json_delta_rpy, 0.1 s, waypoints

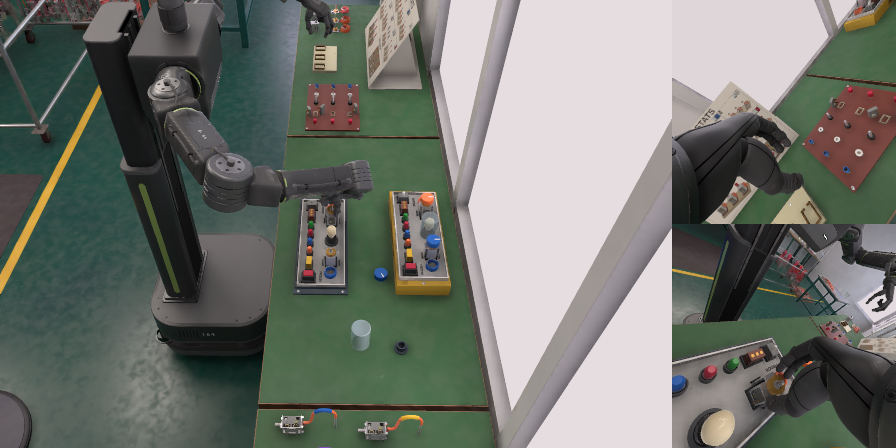R 441 -289 61, 0 0 -100, -45 89 0, 31, tips 13 17 105, 20 61 106, 5 61 105, -8 34 56, -18 33 50. L 393 359 191, 0 0 -100, -97 26 0, 36, tips 13 -15 105, 20 -64 106, 6 -64 105, -9 -34 55, -18 -33 50. Base. Camera 448 -1297 1090, 0 68 -74, 100 0 1

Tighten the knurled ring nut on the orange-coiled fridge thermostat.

{"right": {"position": {"x": 0.5, "y": 0.4, "z": 0.2}, "rotation": {"roll": -0.2, "pitch": 0.3, "yaw": -0.4}, "grip": 0.30, "thumb": {"thumb_x": 0.0, "thumb_y": 4.5, "thumb_z": 0.0}, "index": {"index_x": 0.0, "index_y": -5.5, "index_z": 0.0}, "middle": {"middle_x": 0.0, "middle_y": -4.0, "middle_z": 0.0}, "ring": {"ring_x": 0.0, "ring_y": 0.0, "ring_z": 0.1}, "little": {"little_x": 0.2, "little_y": 0.0, "little_z": 0.3}}, "left": {"position": {"x": 0.3, "y": 0.2, "z": -0.2}, "thumb": {"thumb_x": -0.7, "thumb_y": 0.6, "thumb_z": 0.1}, "ring": {"ring_x": -0.1, "ring_y": -0.2, "ring_z": 0.0}, "little": {"little_x": 0.2, "little_y": -0.1, "little_z": 0.0}}, "base": {"forward": 0.0, "left": -0.6, "turn_left": 0.0}}
